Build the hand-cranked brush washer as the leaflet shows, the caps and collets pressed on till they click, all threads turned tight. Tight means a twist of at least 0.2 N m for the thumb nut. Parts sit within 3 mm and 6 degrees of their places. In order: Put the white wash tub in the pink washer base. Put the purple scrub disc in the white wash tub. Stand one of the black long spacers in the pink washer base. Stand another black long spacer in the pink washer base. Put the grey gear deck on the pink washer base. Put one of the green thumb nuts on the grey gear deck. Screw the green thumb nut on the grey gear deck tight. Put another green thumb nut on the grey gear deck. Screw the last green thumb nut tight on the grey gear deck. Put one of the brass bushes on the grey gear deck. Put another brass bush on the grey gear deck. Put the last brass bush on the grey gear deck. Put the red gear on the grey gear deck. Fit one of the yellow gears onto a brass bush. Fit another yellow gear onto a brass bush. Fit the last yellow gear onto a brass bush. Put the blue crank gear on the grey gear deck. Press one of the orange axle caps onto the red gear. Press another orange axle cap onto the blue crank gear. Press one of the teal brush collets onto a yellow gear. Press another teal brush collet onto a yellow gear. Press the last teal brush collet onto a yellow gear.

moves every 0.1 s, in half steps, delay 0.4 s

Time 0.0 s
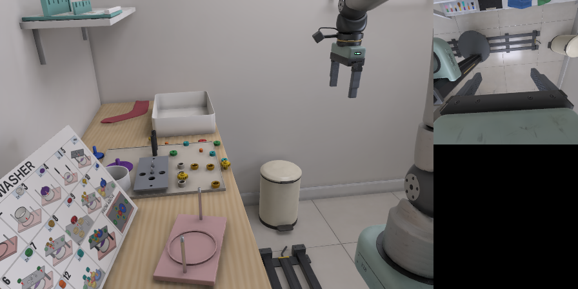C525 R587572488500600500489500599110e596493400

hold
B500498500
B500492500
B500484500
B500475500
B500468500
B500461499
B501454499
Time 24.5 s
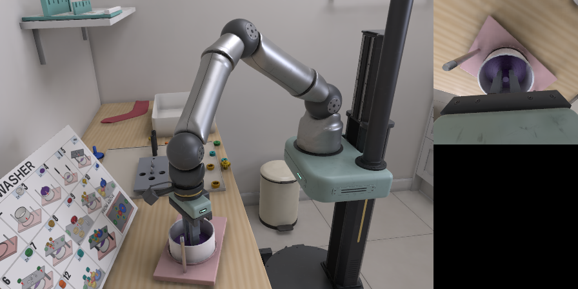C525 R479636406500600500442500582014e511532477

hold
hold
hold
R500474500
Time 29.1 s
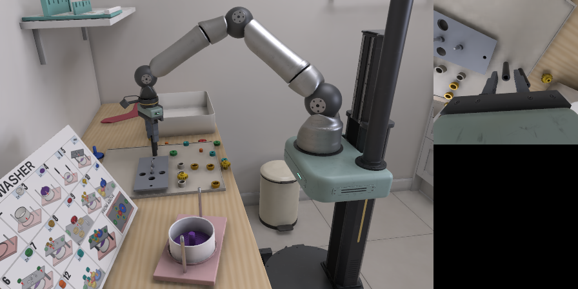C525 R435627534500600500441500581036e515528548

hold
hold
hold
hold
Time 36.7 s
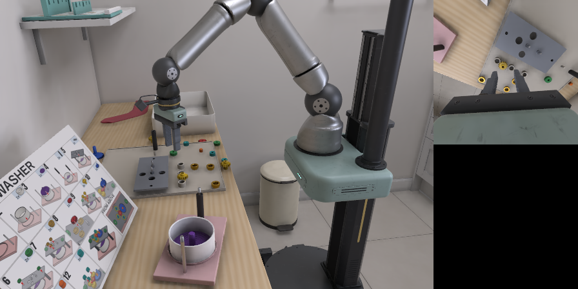C525 R459612487500600500436500577036e527509527

R459508593
R458508592500496500500
R458506592501496501500
R459508590
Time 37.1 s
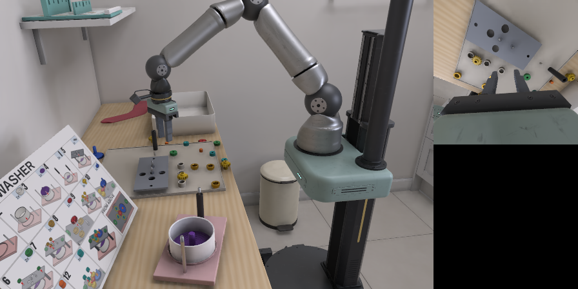C525 R450614508500600500434500575036e525513537

R462510585500498500500e483536539
R467512573500496500500e484536534
R474514560e488530524
R483514539
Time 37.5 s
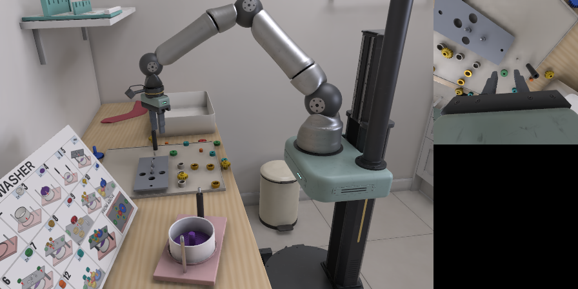C525 R441615529500600500432500573036e522519545

R491514524
R496510510
hold
hold
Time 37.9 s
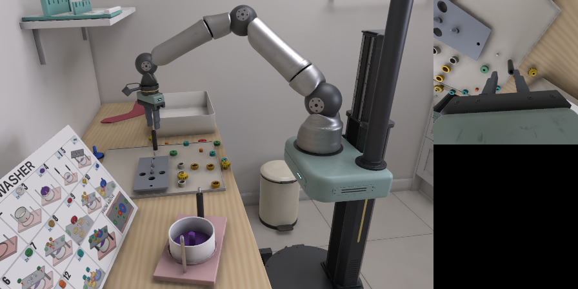C525 R434618544500600499430500572036e519527553

hold
R500512500
R500524500
R499530501
R500530500
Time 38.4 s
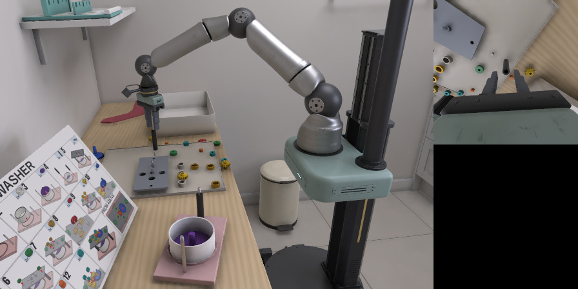C525 R434620546500600500430500572036e518529554

R500528500
R500522500
R500512500
hold
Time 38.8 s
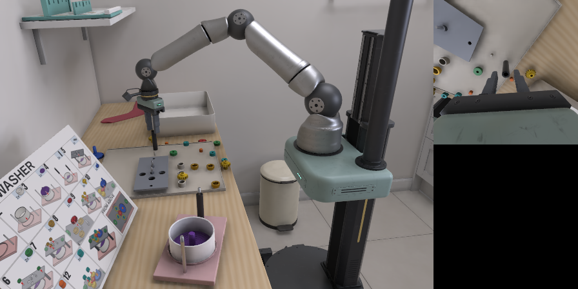C525 R434624546500600500430500572036e517530554

hold
R500500500500500500464
hold
hold
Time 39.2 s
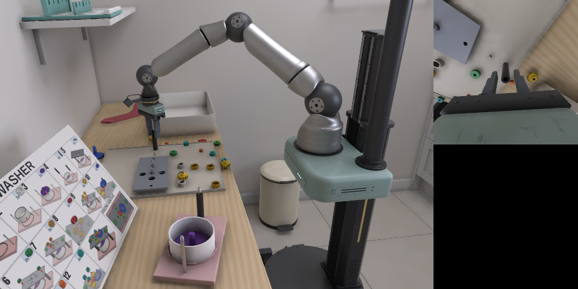C525 R434629546500600500430500572036e515532555

hold
hold
hold
R500474500
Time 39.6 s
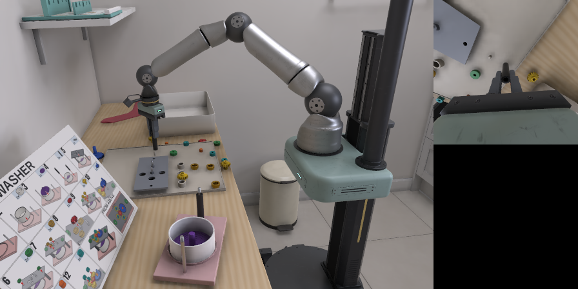C525 R434629546500600500430500572017e515532555

R501448496
R506434479
R511438459500498500500
R519454433e516468477
R524474410500498500500
R526486401
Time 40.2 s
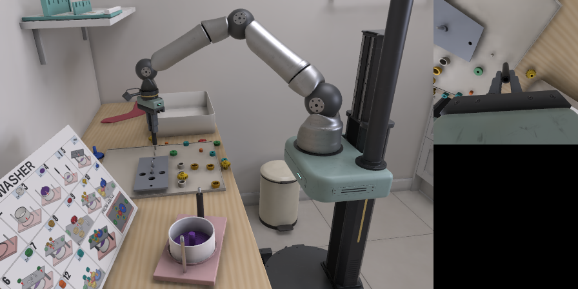C525 R434621545500600500430500572017e517530554

R528488400499496499500
R528488403
R526488401500498500500
R528490400500498500500
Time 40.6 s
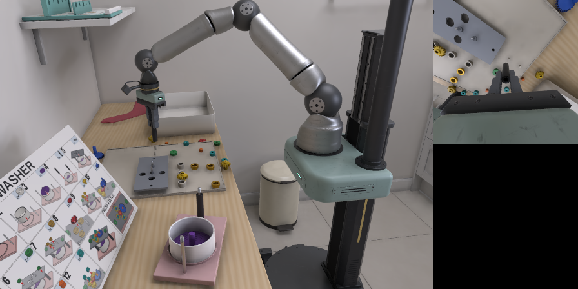C525 R438613529500600500429500571017e521522548

R528490400500496500500e499488463
R526490401
R526488401500498500500
R528488400499496499500
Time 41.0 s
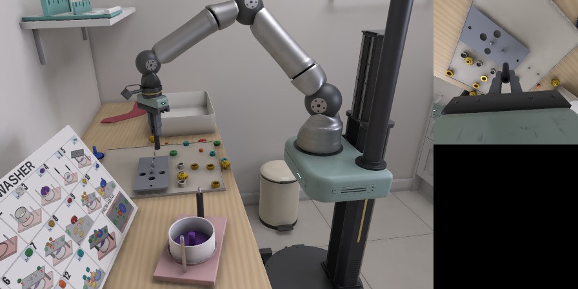C525 R444610506500600500428500569017e522517538

R526490401
R526490401500498500500
R528488400500498500500e490502458
R526488401500496500500e487506458
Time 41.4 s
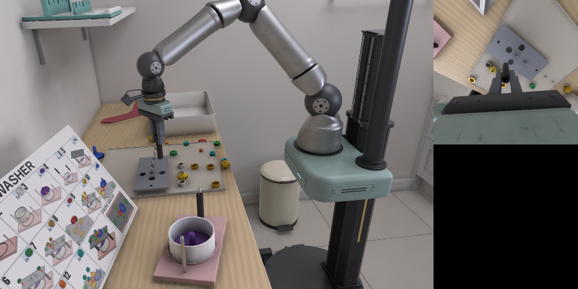C525 R450608484500600500426500568017e521514529

R525490403e490508452
R528490400500498500500e490510449
R528490400500498500500
R526490401499496501500
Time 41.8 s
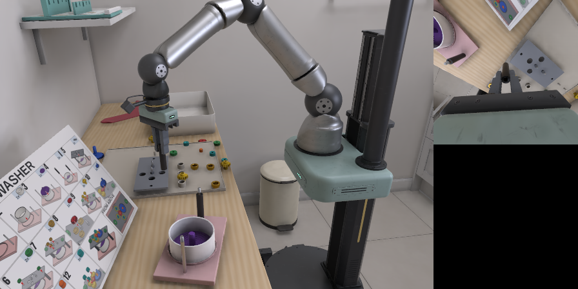C525 R456605462500600500425500566017e520514519

R526490401
R526488401499498499500
R526490401500496500500
R528490400
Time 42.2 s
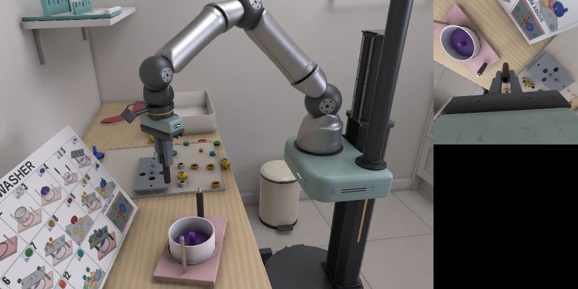C525 R462603439500600500424500565017e517516507

R526488401500498500500e494532434
R527490404500498500500e494536434
R525494409500498500500
R523496420
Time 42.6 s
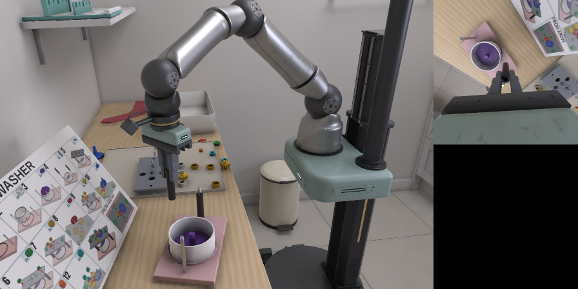C525 R468600417500600500422500563017e515520493

R516502436499498501500
R511508456
R509510473
R504506487
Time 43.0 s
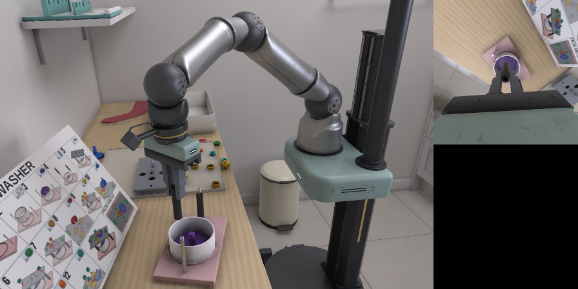C525 R473598396500600501421500561017e514527477

hold
hold
hold
hold
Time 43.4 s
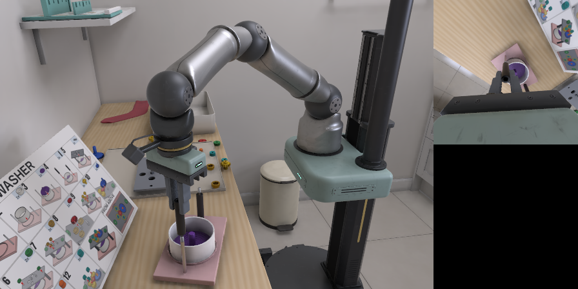C525 R476600387499600500421500561017e515532468

R500504500
R500508500
R500512500
R500514500
R499520501
R500528500
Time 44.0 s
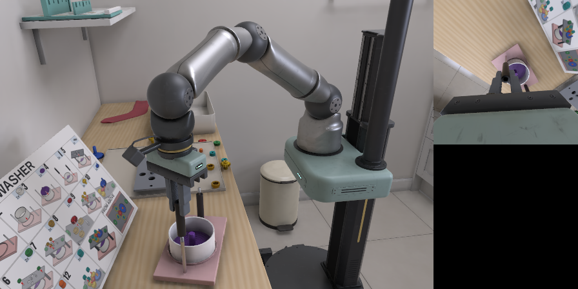C525 R476601387499600500421500561017e515533468

R500540500
R500552500
R500560500
R500560500
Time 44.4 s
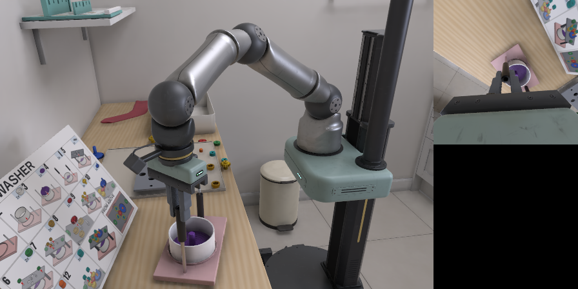C525 R476605387499600500421500561017e515533468

R500556500
R500550500e486522498
R500536500
R500522500
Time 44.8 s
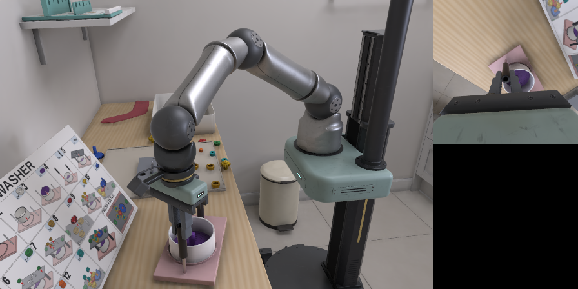C525 R476617387499600500421500561017e513537467

R500510500
hold
R500504500
hold
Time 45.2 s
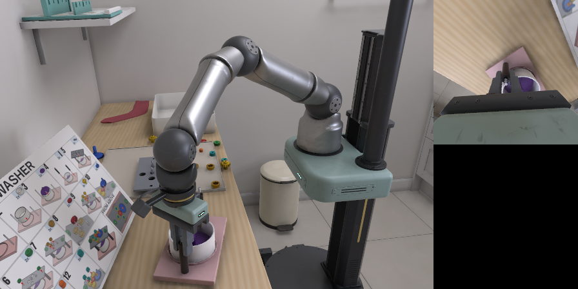C525 R476626387500600500421500561017e510541467

hold
R500506500
R500510500
R500512500
R500516500
R500520500
R500522500
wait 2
R500518500
R500512500
R500508500
R500504500
hold
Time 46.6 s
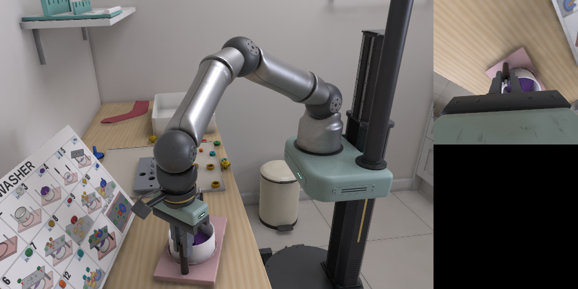C525 R476627387499600500421500561017e510541466

hold
R500502500
R500500500500500500510
hold
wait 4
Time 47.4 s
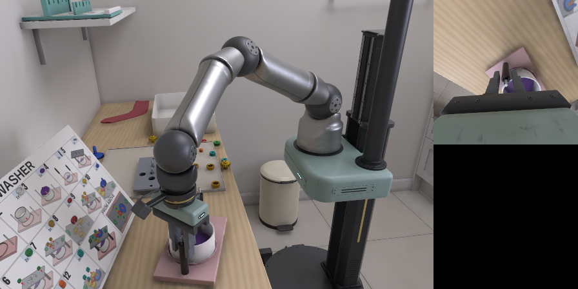C525 R476627387499600500421500561027e510541466

R500472500
R500444500500500500540
R497426509500496500540
R491426524500492500540
R481454559500486500540
R472488589500482500532e485466574
R464508600501480499500e483474583
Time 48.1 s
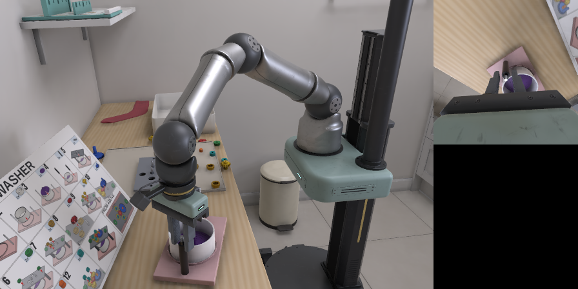C525 R476620387499600500421500561038e512538467

R465514602501480499500e486480577
R466518600500480500500e488482577
R465516602500480500500
R465516602501480499500
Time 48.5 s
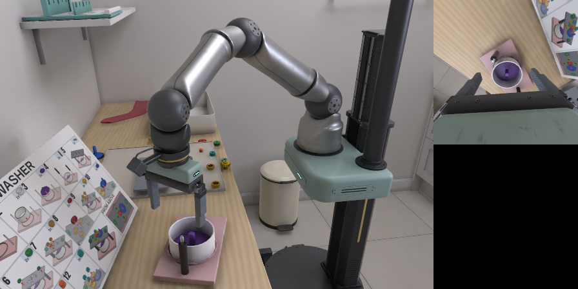C525 R472610399499600500415499553110e512530478

R466516600501480499500
R465516602500480500500
R465518602500480500500e495500569
R465518599500480500500e495504569
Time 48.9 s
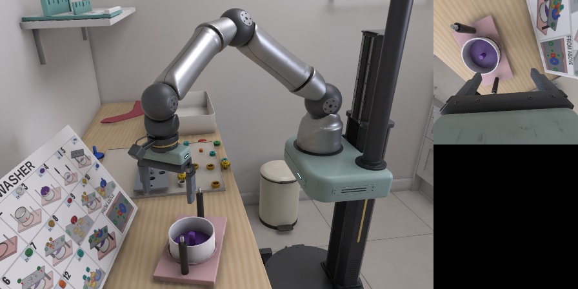C525 R464614422499600500408500539110e509526495

R464516600500480500500
R465516602500480500500
R466518600500480500500
R466516600501480501500
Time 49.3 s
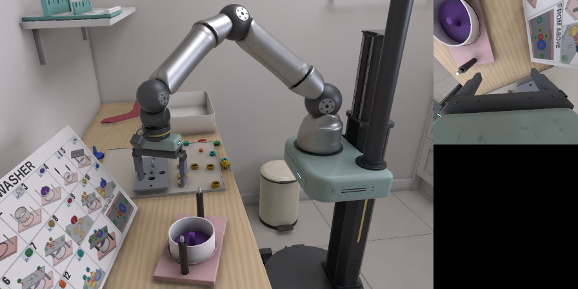C525 R456617445500600500403500523110e509524511

R465516602503480500500e499518559
R465520599501480499500
R468526590500482500500
R478534567500486500500
